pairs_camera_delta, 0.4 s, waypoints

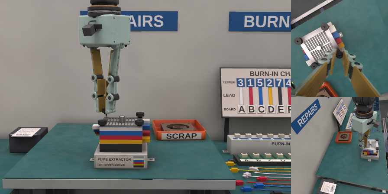R -110 19 1004, 0 99 17, -82 -10 57, 21. Base. Camera 334, 0 -99 -17

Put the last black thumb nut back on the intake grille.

position x=+0 y=+8 z=+2 grip=-2 | base forward=+0 left=+0 turn_left=+0.0
